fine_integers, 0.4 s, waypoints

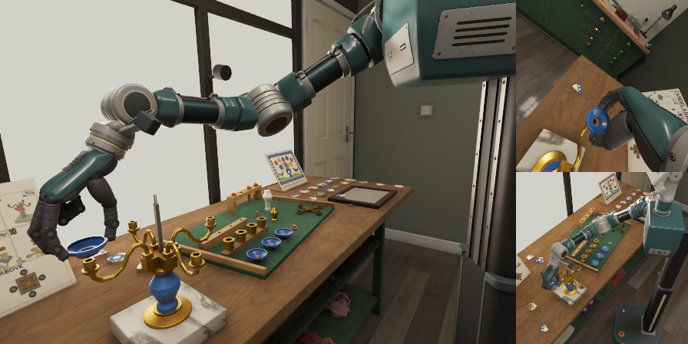R 587 206 226, -2 -4 -100, 55 83 -4, 50, tips 16 14 124, 24 78 125, 6 79 125, -10 43 56, -22 41 51. Base. Camera 248 553 399, 19 -96 -19, -98 -18 -4
58672,20623,22571,-8998,-30024,688,5012,1569,1363,12449,2375,7837,12543,613,7914,12526,-1029,4292,5561,-2188,4148,5090,0,0,0

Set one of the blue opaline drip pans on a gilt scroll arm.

58701,20719,22301,-9066,-30045,574,3525,1703,2965,12245,2290,7053,12432,613,7257,12407,-1053,4325,5542,-2146,4144,5085,-1,-15,2
